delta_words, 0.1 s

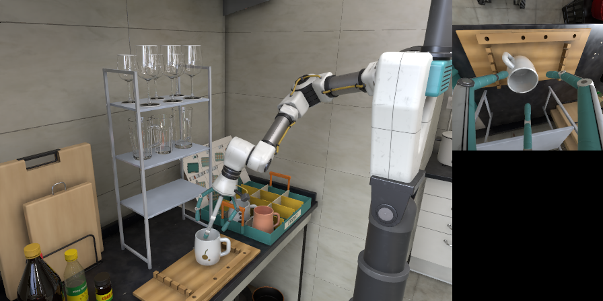R -54 595 996, -33 94 3, -88 -30 -37, 96, tips 0 -56 200, 47 27 200, -46 27 200. Base. Camera 746, 0 31 95, 100 -1 0

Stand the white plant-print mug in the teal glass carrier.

R left 3 down 3 away 7 tipaway 2 ccw 10 tipright 6 open 6t500499500i502501500m496502500 B500500500
